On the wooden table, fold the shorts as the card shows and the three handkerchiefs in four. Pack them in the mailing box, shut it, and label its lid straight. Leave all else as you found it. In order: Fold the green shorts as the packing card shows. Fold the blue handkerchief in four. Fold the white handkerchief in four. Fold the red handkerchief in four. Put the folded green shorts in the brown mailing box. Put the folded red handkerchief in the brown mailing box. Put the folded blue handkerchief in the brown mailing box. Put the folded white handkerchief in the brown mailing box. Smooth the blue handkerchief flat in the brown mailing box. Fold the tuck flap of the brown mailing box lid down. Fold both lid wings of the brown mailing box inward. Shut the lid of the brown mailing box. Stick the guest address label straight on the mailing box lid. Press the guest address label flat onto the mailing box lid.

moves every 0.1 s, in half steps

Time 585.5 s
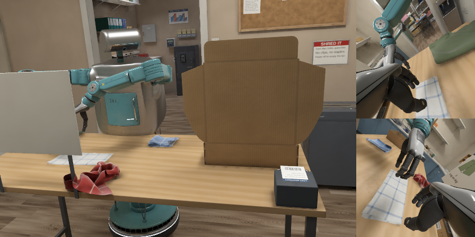C515 R336600577506600496585493448040t515519624i521574626m504574625e287540656 L366598591494600499599507515040t515481624i522426625m504426625e464532583

R506530487500476502500 L445532513499522496500
R509532490500478502500 L445538511499520494500
R509532490500480502500 L445538511499520494500
R508532489500480502500 L445538511499522496500
R508534489500480502500 L445538511499522496500
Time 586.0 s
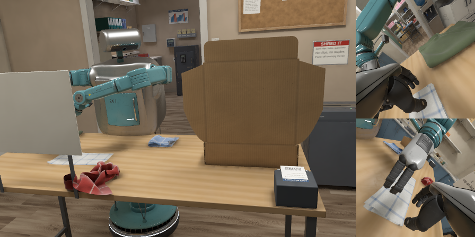C515 R338609574505600498594495466040t515519624i521574626m504574625e291546647 L352608594499600500600501495040t515481624i522426625m504426625e448541585

R509534490501478504500e523514466 L445538509499520496500e440558520
R509530490501480504500e521510468 L449536510499520496500e445566523
R505518493500488502500 L469522507e466546516
L488508502500504500500
hold
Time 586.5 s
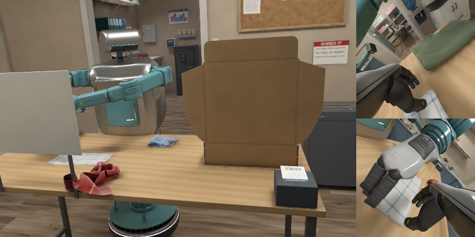C515 R339614573504600499597496477040t515519624i521574626m504574625e295549641 L343614596501600500599499484040t515481624i522426625m504426625e437553590

hold
hold
R500520500 L500518500e500518502
R499538504 L500538502e499540506
R499548504 L500548502e499550508
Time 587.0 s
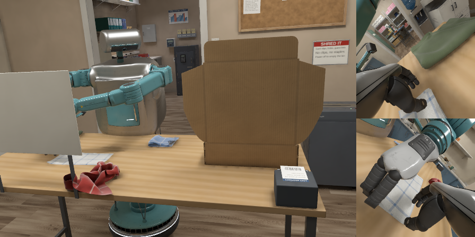C515 R339619573503600499597496477040t515519624i521574626m504574625e295551641 L343619596501600500599499484040t515481624i522426625m504426625e437557590

R499544504 L500544502e499546508
R498528502 L500528502e499530506
R500510502 Le498512502
hold
R500500500
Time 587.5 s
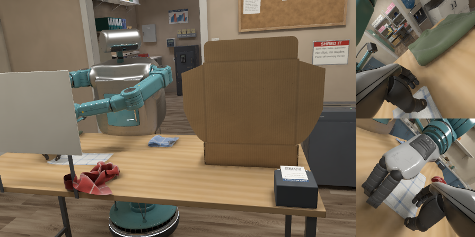C515 R339624574503600499597496477040t515519624i521574626m504574625e296554641 L343624597501600500599499484040t515481624i522426625m504426625e437564591

hold
hold
R500504500 L500506500
R500510500 L500510500e499514504
R500512500 L500512500e499520506
